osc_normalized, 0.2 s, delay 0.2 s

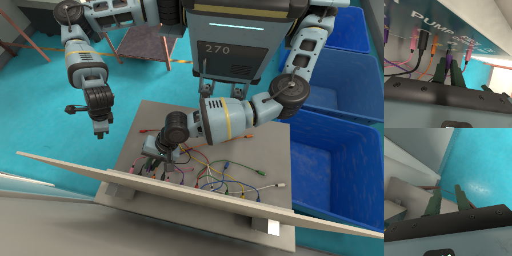R 472 -462 135, 25 -37 -89, -83 -56 0, 30. L 567 -209 161, 44 -45 -78, 0 -87 50, 13. Base. Camera 675 -15 765, -42 -12 -90, -21 98 -3

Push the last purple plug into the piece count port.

[0.000, 0.000, 0.000, 0.000, 0.000, 0.000, 0.45, 0.046, -0.003, 0.000, 0.000, 0.000, 0.000, 1.00, 0.000, 0.000, 0.000]
